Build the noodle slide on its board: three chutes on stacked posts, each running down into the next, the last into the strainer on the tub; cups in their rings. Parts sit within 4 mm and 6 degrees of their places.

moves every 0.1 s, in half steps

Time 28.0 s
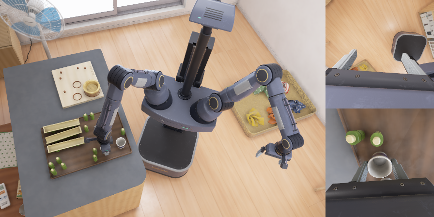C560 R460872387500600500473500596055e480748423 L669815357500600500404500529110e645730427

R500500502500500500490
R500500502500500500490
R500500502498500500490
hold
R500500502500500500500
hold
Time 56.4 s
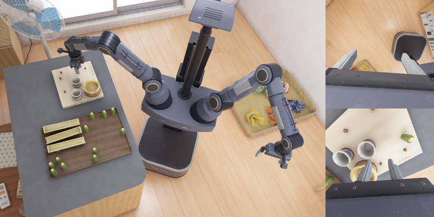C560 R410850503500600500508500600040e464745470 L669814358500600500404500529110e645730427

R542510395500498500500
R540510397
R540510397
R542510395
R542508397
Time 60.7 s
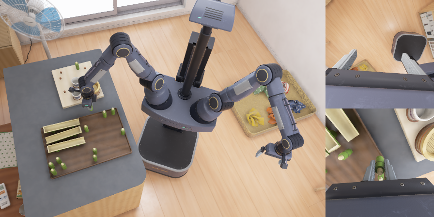C560 R433855447500600499507501600021e480735460 L669815358500600500404500529110e645730427

R474476605500502498500
R472492611500504500500
R472500613
R472502613502502500500
R474502611502502500500
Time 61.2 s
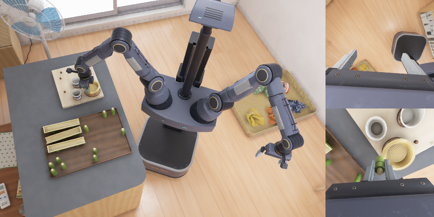C560 R425852476500600499509501600021e477736466 L669814358500600500404500529110e645730427

R474502609
R472500613500502500500
R472500611500502500500
R474502609
R476502607502502500500
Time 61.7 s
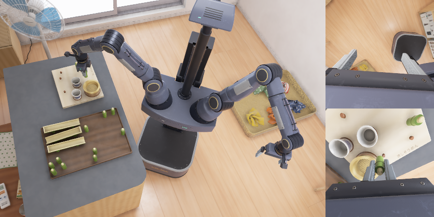C560 R418852505500600499511501599021e467743470 L669814358500600500404500529110e645730427

R474502605502504500500
R474506601500504502500
R481522585
R488538562
R493548534
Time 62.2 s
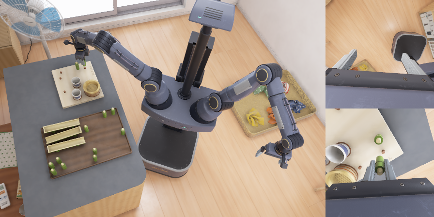C560 R413857528500600499513501599021e456755479 L669814358500600500404500529110e645730427

R495544516
R500526506
R502508500
hold
hold
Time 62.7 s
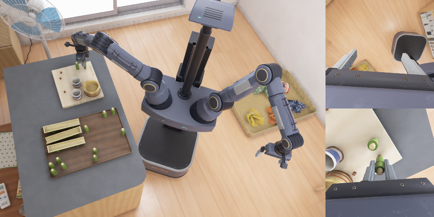C560 R412863530500600500513500599021e453759481 L669814358500600500404500529110e645730427

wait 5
R500500500
R500506500
R500508500
R500510500
R500508500
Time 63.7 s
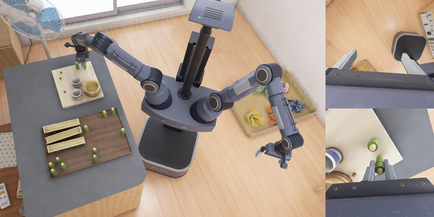C560 R412865530500600500513500599021e452760481 L669814358500600500404500529110e645730427

R502510500
R502510500
R502510500
R502508500
R500508500
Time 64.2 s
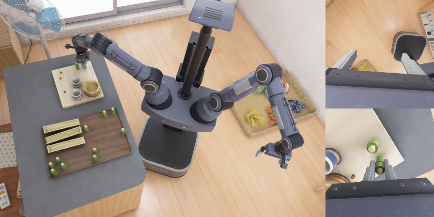C560 R412868530500600500513500599021e451761482 L669814358500600500404500529110e645730427

R500508500
R500508500
R500508500
hold
hold
R500500500
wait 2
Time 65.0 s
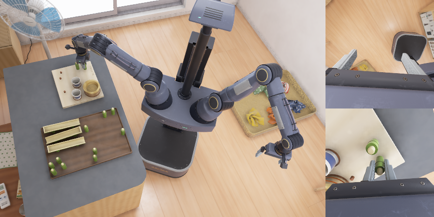C560 R412869530500600500513500599021e451762482 L669814358500600500404500529110e645730427

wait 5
R500500500500500500519
hold
hold
hold
R502498502
hold
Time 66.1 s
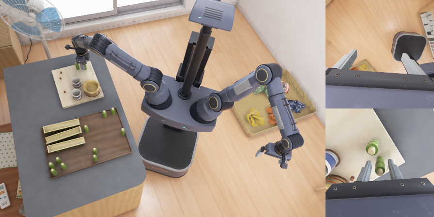C560 R412869530500600500513500599040e451762482 L669814358500600500404500529110e645730427

R502492500
R502474500
R502448498
R504420494
R511408480
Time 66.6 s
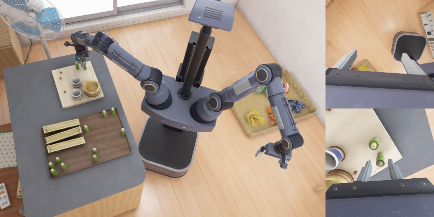C560 R412859529500600500513500599040e455757480 L669814358500600500404500529110e645730427

R524426451
R539456423500498500500
R545484406
R547500402500496498500
R548508400
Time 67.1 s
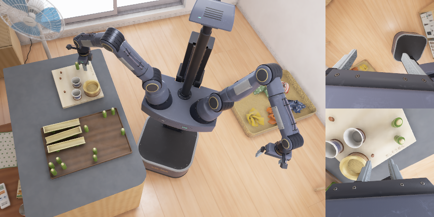C560 R421849510500600500511500599040e469741472 L669814358500600500404500529110e645730427

R548510400500496500500
R550510400
R550510400498498500500
R547510402498496498500
R547510402
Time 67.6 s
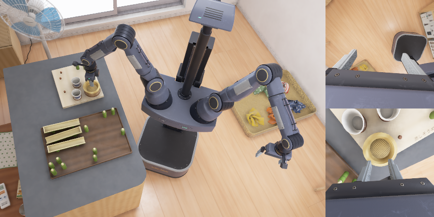C560 R434852483500600500508500600040e482733470 L669814358500600500404500529110e645730427

R545510402500498500500
R548510400500498500500
R548510400498496500500
R547508402
R545508406500498500500
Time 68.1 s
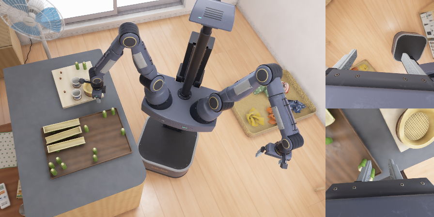C560 R446855457500600500506500600040e487731471 L669814358500600500404500529110e645730427

R541510415500498500500
R530518437
R519520465
R508514486
hold
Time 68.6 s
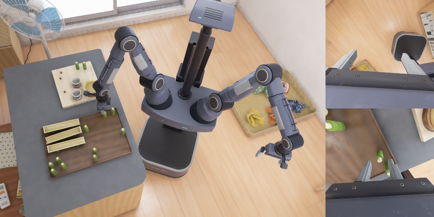C560 R453859442500600500505500600040e484732465 L669814357500600500404500529110e645730427

hold
hold
hold
hold
R498500502
hold
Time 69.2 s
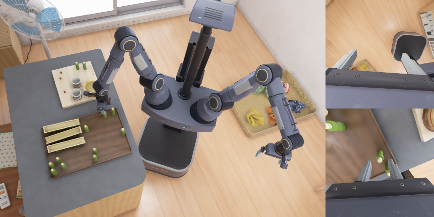C560 R453859443500600500505500600040e484732465 L669814358500600500404500529110e645730427

R500500502
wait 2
R500518502
R500536502
R502546502
R502544502
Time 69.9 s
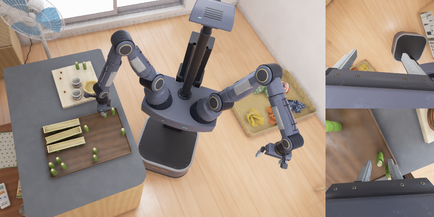C560 R453865443500600500505500600040e479735460 L669814357500600500404500529110e645730427

R500542502
R500534500500498500460
R500520500
R500508502
hold
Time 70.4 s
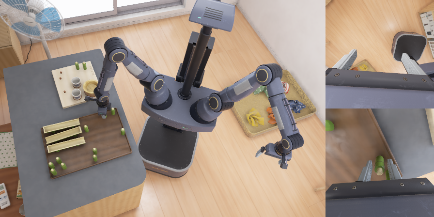C560 R453872443500600500504500600029e473739455 L669814357500600500404500529110e645730427

hold
hold
hold
hold
R500476502
R496448506
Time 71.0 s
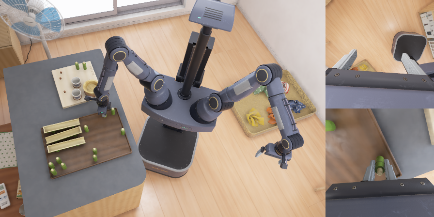C560 R452869443500600500504500600021e474738456 L669814357500600500404500529110e645730427

R485424515
R471418527500502500500
R450430542
R434450556500504498500
R422474565
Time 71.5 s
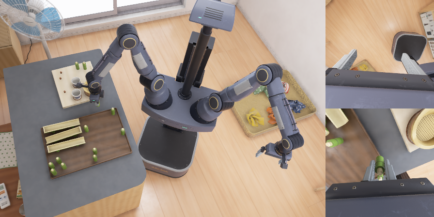C560 R441852453500600500506500600021e486731469 L669815358500600500404500529110e645730427

R415490571500502500500
R418500569500502502500
R417500571500504502500
R415500573
R417500571500502500500
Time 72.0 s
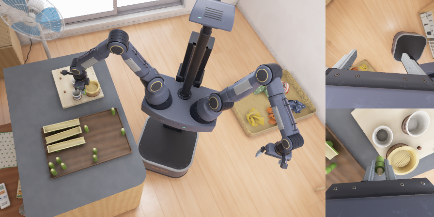C560 R419852471500600499508501600021e475737465 L669814358500600500404500529110e645730427

R418502569502504500500
R415502571
R416500569500502502500
R418500569500502502500
R417500571500504502500
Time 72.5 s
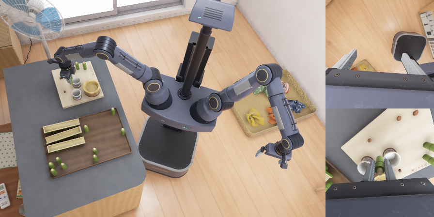C560 R396852489501600500511500599021e459750466 L669814358500600500404500529110e645730427

R420502569
R422502567500504502500
R428508562
R442522548
R459538535
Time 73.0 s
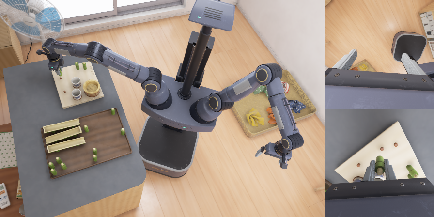C560 R378856504500600500513500599021e446768474 L669814358500600500404500529110e645730427

R477544521
R490542510500502502500
R498524502
hold
R502498500
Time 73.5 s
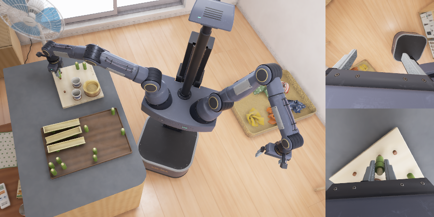C560 R376863506500600500514500599021e442776476 L669814358500600500404500529110e645730427

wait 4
R504496500
hold
R502498500
hold
hold
R502500500
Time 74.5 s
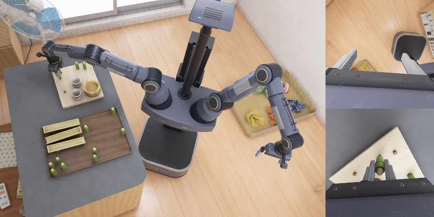C560 R376863506500600500514500599021e443776476 L669814358500600500404500529110e645730427

R502504500
R500508500
R500508502
R500508502
R502508500
